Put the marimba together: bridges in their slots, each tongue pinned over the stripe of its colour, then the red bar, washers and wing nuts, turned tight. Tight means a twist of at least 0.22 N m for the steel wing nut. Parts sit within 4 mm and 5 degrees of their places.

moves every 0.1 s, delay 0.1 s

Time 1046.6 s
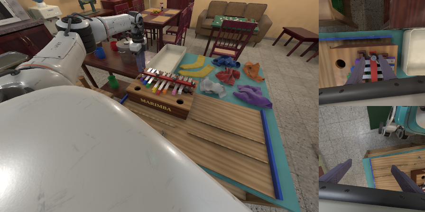C551 R598525222500600500425500566128e580478152 L469604411500600500530500595040e437532344 E542552

hold
hold
hold
hold
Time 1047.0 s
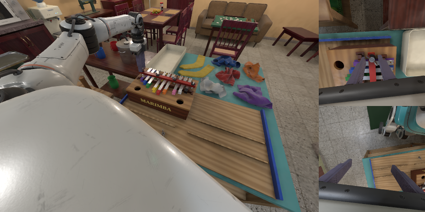C551 R598525222500600500425500566128e580478152 L469604412500600500531500595040e438532344 E542552

L500500500500500500460
hold
hold
hold
hold
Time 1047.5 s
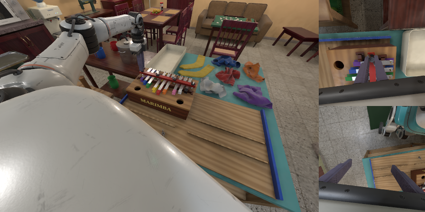C551 R598525222500600500425500566128e580478152 L469604412500600500531500595016e438532344 E542552

hold
L500500500500508500500
L500500500500524500500
L500500500500535500500
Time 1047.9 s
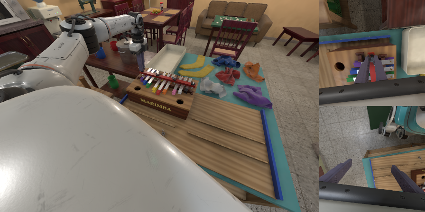C551 R598525222500600500425500566128e580478152 L469604412500600500540500592016e438532344 E542552

L500500500500538500500
L500500500500538500500
L500500500500538500500e501496500
L500501501500538500500
